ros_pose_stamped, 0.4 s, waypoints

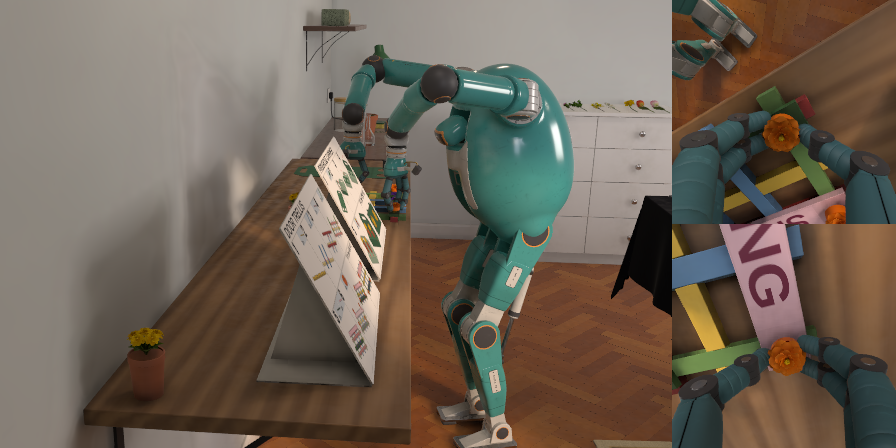R 430 -176 43, 1 -1 -100, 90 -44 1, 22, tips 0 -19 145, 12 20 147, -12 20 146. L 360 127 43, 1 -1 -100, 74 67 0, 22, tips 0 20 145, 12 -20 146, -12 -19 146. Base. Camera 905 2217 582, -17 -95 -27, -99 17 1
right_pose: {position: {x: 0.4303, y: -0.1763, z: 0.0431}, orientation: {x: 0.847, y: 0.531, z: 0.002, w: 0.005}}
right_gripper: {position: 0.0218}
right_thumb: {thumb_x: 0.0000, thumb_y: -0.0192, thumb_z: 0.1447}
right_index: {index_x: 0.0115, index_y: 0.0199, index_z: 0.1466}
right_middle: {middle_x: -0.0115, middle_y: 0.0196, middle_z: 0.1461}
left_pose: {position: {x: 0.3598, y: 0.1266, z: 0.0433}, orientation: {x: 0.407, y: 0.914, z: -0.002, w: 0.004}}
left_gripper: {position: 0.0222}
left_thumb: {thumb_x: 0.0000, thumb_y: 0.0198, thumb_z: 0.1449}
left_index: {index_x: 0.0115, index_y: -0.0198, index_z: 0.1462}
left_middle: {middle_x: -0.0115, middle_y: -0.0193, middle_z: 0.1463}
base: {forward: 0.0000, left: 0.0000, turn_left: 0.000}

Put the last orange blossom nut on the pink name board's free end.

right_pose: {position: {x: 0.4303, y: -0.1763, z: 0.0401}, orientation: {x: 0.851, y: 0.525, z: 0.002, w: 0.005}}
right_gripper: {position: 0.0064}
right_thumb: {thumb_x: 0.0000, thumb_y: -0.0076, thumb_z: 0.1400}
right_index: {index_x: 0.0115, index_y: 0.0100, index_z: 0.1436}
right_middle: {middle_x: -0.0115, middle_y: 0.0104, middle_z: 0.1430}
left_pose: {position: {x: 0.3599, y: 0.1267, z: 0.0405}, orientation: {x: 0.414, y: 0.910, z: -0.002, w: 0.004}}
left_gripper: {position: 0.0072}
left_thumb: {thumb_x: 0.0000, thumb_y: 0.0093, thumb_z: 0.1413}
left_index: {index_x: 0.0115, index_y: -0.0108, index_z: 0.1437}
left_middle: {middle_x: -0.0115, middle_y: -0.0112, middle_z: 0.1438}
base: {forward: 0.0001, left: 0.0001, turn_left: 0.000}
